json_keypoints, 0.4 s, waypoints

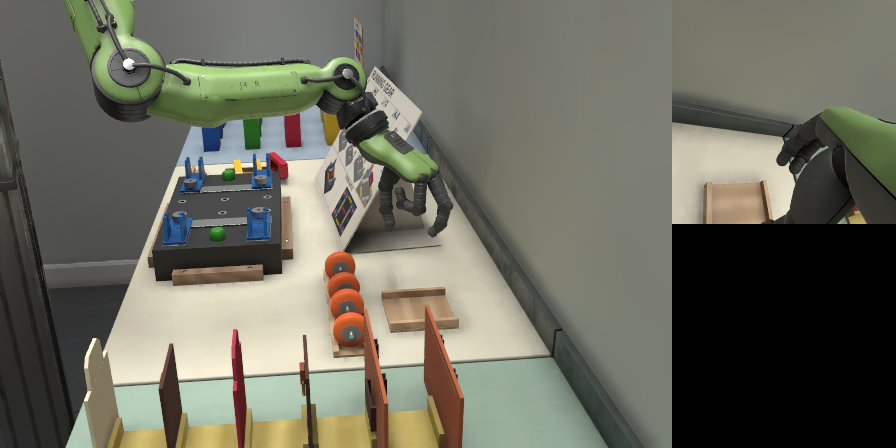R 478 -466 143, 0 -5 -100, 62 -78 4, 56, tips 15 11 125, 24 82 125, 6 83 125, -10 40 66. Base. Camera 33 -1352 566, 32 86 -39, 93 -36 -3
{"arm": {"points": [477.9, -460.4, 262.5, 454.0, -436.7, 141.2, 501.6, -496.1, 144.1], "thumb": [15.2, 11.3, 124.5], "index": [23.8, 82.3, 125.1], "middle": [6.3, 82.7, 125.1], "ring": [-9.8, 40.4, 65.8]}, "base": [0.0, 0.0, 0.000]}

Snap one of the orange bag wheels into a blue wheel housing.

{"arm": {"points": [407.2, -469.1, 234.1, 392.3, -461.8, 109.2, 454.5, -504.1, 122.8], "thumb": [15.5, 11.1, 124.6], "index": [23.8, 82.3, 125.2], "middle": [6.1, 83.1, 125.2], "ring": [-9.8, 40.4, 65.9]}}
